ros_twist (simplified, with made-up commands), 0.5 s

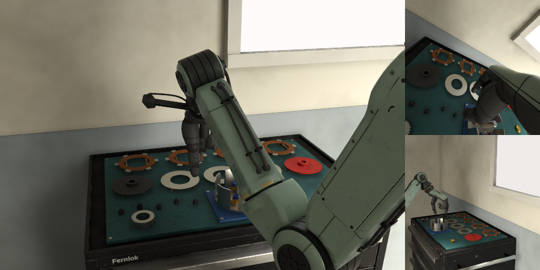R 602 85 95, 0 2 -100, 89 -46 0, 30, tips 19 22 149, 20 90 150, 8 52 90, -13 49 79. Base. Camera -142 362 476, 87 -34 -37, -37 -93 0

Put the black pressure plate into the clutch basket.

twist: {linear: {x: 0.075, y: 0.095, z: -0.037}, angular: {x: -0.02, y: -0.01, z: 0.00}}
gripper: {position: 0.060}
thumb: {thumb_x: 0.000, thumb_y: -0.034, thumb_z: 0.000}
index: {index_x: 0.000, index_y: 0.035, index_z: 0.000}
middle: {middle_x: 0.000, middle_y: 0.000, middle_z: 0.000}
ring: {ring_x: 0.000, ring_y: 0.000, ring_z: 0.000}
cmd_vel: {linear: {x: 0.000, y: 0.000}, angular: {z: 0.000}}
